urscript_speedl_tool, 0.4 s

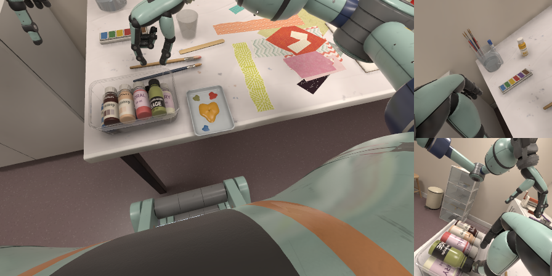R -119 325 355, -14 95 -27, -95 -21 -24, 15, tips 15 26 125, 15 68 126, 7 44 74, -10 41 66. L -334 256 391, 0 100 0, 24 0 -97, 96, tips 15 12 123, 21 -106 124, 4 -106 125, -13 -107 122. Camera 437, 0 90 44, 100 0 0

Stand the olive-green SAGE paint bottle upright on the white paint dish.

speedl(in_tool([-0.030, -0.008, 0.003, -0.15, 0.02, -0.01]), a=5) # right
rq_move(189) # right
set_thumb([0.000, -0.005, 0.000]) # right
set_index([0.000, 0.005, 0.000]) # right
set_middle([0.000, 0.000, 0.000]) # right
set_ring([0.000, 0.000, 0.000]) # right
speedl(in_tool([0.000, 0.000, 0.000, 0.00, 0.00, 0.00]), a=5) # left
rq_move(0) # left
set_thumb([0.000, 0.000, 0.000]) # left
set_index([0.000, 0.000, 0.000]) # left
set_middle([0.000, 0.000, 0.000]) # left
set_ring([0.000, 0.000, 0.000]) # left
